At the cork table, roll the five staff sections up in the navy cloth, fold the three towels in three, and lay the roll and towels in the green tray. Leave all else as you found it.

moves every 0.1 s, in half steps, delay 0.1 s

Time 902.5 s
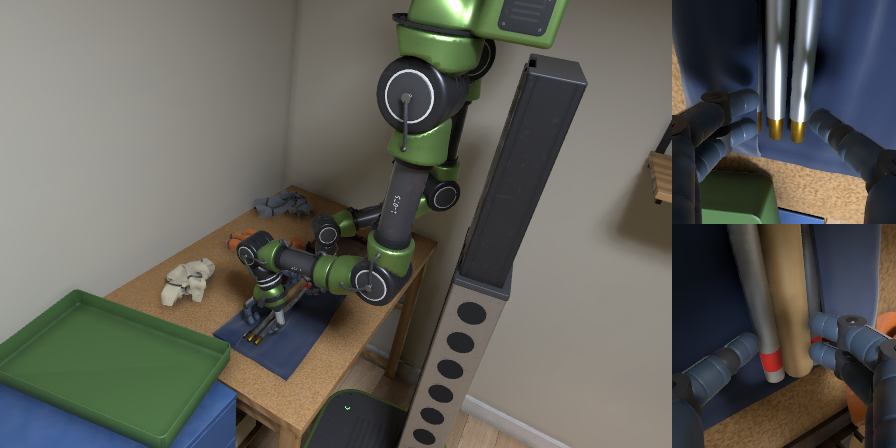C531 R500724521458587526425451544034t500474645i512525646m488525647e589637535 L474720473485598509585518450035t500527645i512475646m488474646e537638431

R499490501496500493500t500499500 L494496503
R500486500493500487500 L493494504
R499482501491500483500 L490494507
R496480501489500480500 L486496509
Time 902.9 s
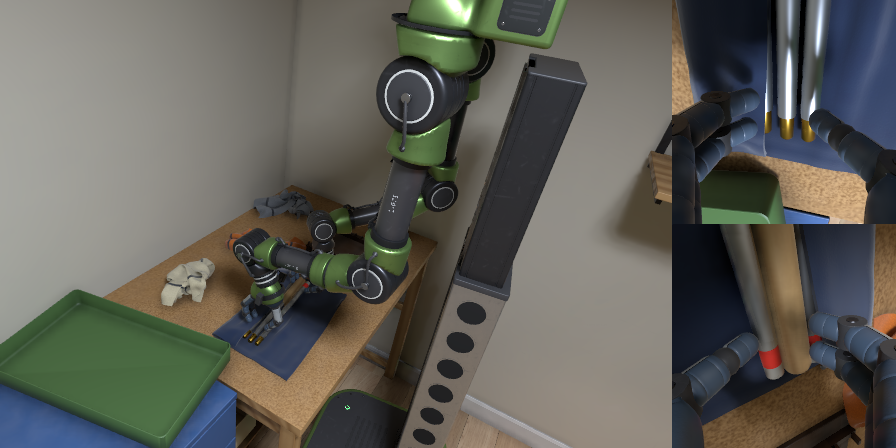C531 R499723521462590523423456546035t500473645i512525646m488525647e586637534 L473719474486599509585517450035t500527645i512475646m488474646e535638432

R492478506487500479500 L484498510
R489478509487500479500t500501500 L484498510
R477478514487500479500 L484498510
R469480520487500479500 L484498510
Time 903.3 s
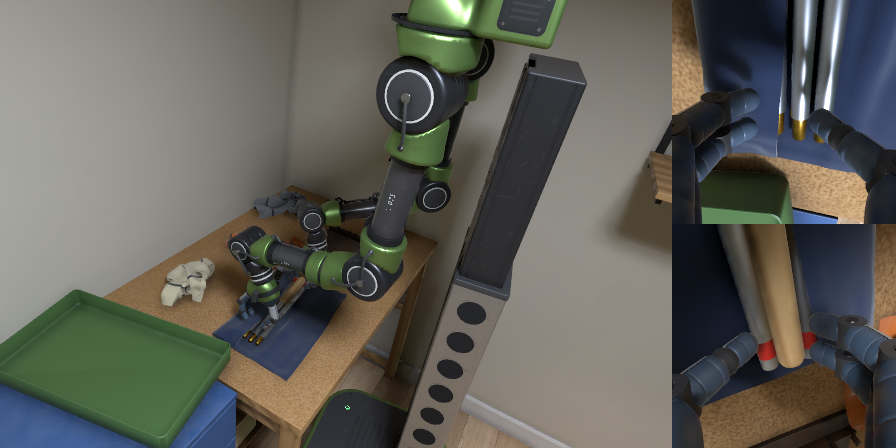C531 R498720522472594517419467548035t500473645i512525646m488525647e582638533 L470719475486599509585517450035t500527645i512475646m488474646e533637434

R461488523489500480500 L486500509
R459498524491500483500 L487502507499500499500
R466504520493500487500 L490500507
R476504516 L493500504499500499500
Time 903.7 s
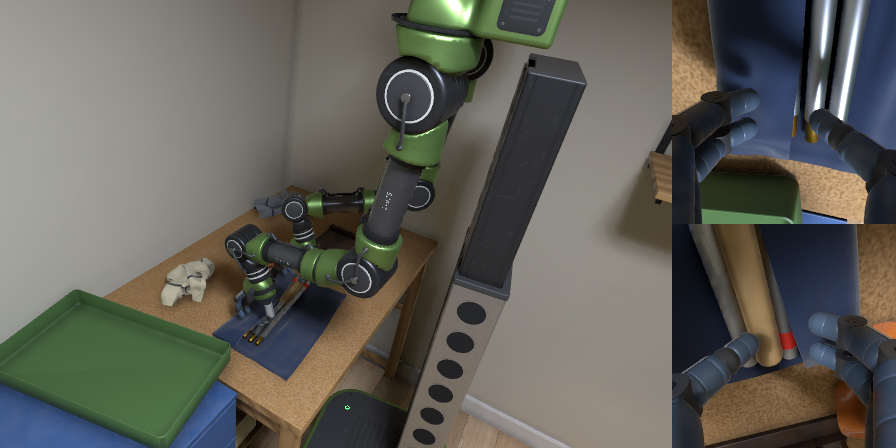C531 R492718526484598510415482550035t500474645i512525646m488525647e567637532 L467719477486599508585516450035t500527645i512475646m488474646e529637436

R487502507499500496500
hold
hold
hold
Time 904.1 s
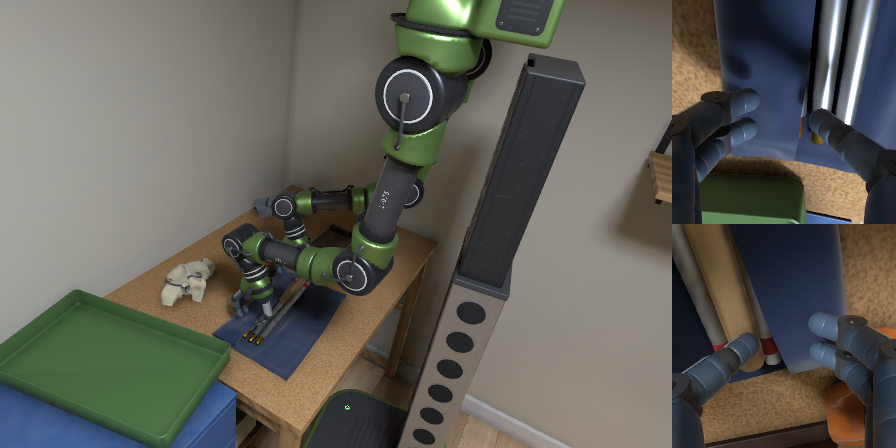C531 R489718528487599508415485550035t500474645i512525646m488525647e564636533 L466719477487599508585516450035t500527645i512475646m488474646e529637437

hold
R501500501
R500500500t500501500m500498500 Lt500498500i500501500m500501500
R497500497499500499500t500504499i500497499m500496499 L503500500499500499500t500495499i500504500m500503500
R493502493497500497500t500501500i500499500m500499500 L503504500497500497500t500499500i500501500m500501500
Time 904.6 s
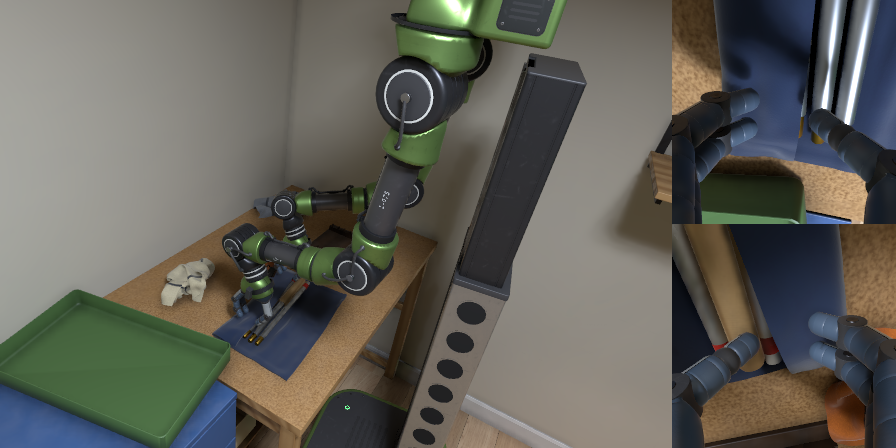C531 R489719528487599508415485550034t500474645i512525646m488525647e564636532 L466719477487599508585516450035t500526645i512475646m488474646e529637437

R490504487496500493500t500503499i500497499m500497499 L503508500497500494500
R489508489493500490500t500501500i500498500m500499500 L500512500496500493500
R490512493493500487500t500502500i500499500m500498500 L500514500496500490500
R493514499491500486500t500504499i500497500m500496499 L501516499494500492500
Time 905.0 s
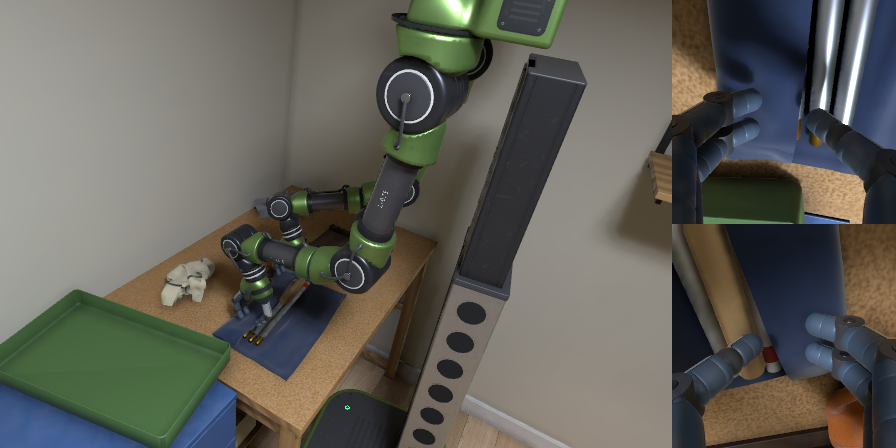C531 R487719526490599506414489551029t500477645i512523646m488522646e560635532 L467720477489599506585512449032t500525645i512476646m488475646e527637438

R497516500493500487500t500500501i500500501m500499500 L503514500494500492500
R500514500493500490500t500503500i500497500m500497500 L503512500496500493500
R500510500496500493500t500498501i500500501m500502501 L503508500497500494500
R503506500
